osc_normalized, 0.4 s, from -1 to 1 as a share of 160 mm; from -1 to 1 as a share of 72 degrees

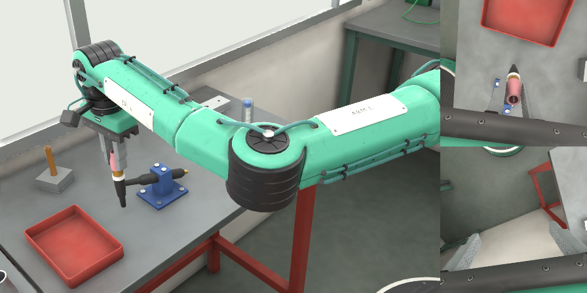R 578 2 310, 0 0 -100, 0 100 0, 110. L 454 747 148, 0 0 -100, 95 31 0, 24. Camera -323 984 698, 71 -44 -55, -54 -84 -2

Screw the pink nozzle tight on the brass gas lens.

[0.000, 0.000, 0.000, 0.000, 0.000, 0.000, -1.00, -0.001, -0.002, 0.002, 0.000, 0.000, -0.505, 0.68]
